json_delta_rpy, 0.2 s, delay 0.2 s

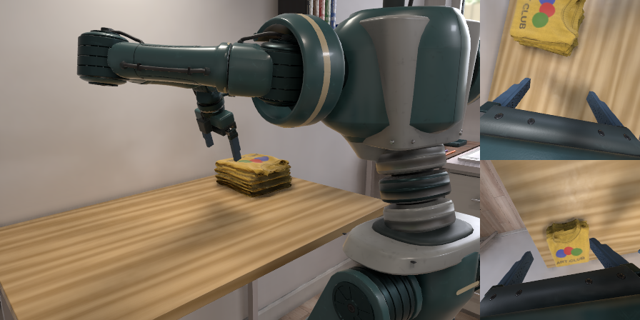R 437 -89 1039, 24 5 -97, -21 98 0, 110. L 445 147 975, 25 -32 -91, -96 -21 -18, 110. Base. Camera -465 598 1186, 85 -47 -23, -49 -87 -2

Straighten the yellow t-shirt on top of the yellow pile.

{"done": true}
